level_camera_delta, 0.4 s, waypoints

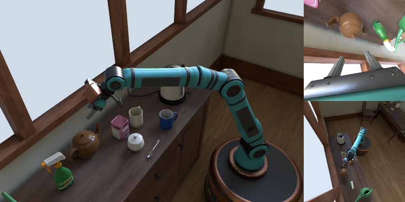R -303 834 887, -61 79 -6, 10 0 -100, 64. Camera 1125, -1 66 75, 100 1 0

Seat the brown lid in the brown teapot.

done
